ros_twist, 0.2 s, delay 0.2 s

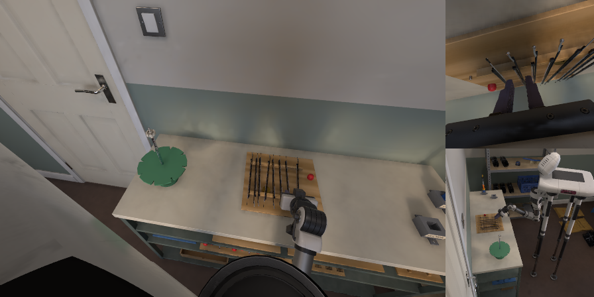R 685 -11 54, 70 26 -67, -35 94 0, 22. Base. Head 30 47. Camera 239 40 702, 59 34 -73, 50 -87 0

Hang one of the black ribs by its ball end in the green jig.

twist: {linear: {x: 0.024, y: 0.008, z: -0.026}, angular: {x: 0.00, y: 0.00, z: 0.00}}
gripper: {position: 0.022}
cmd_vel: {linear: {x: 0.000, y: 0.000}, angular: {z: 0.00}}
head: {pan: 0.00, tilt: 0.00}
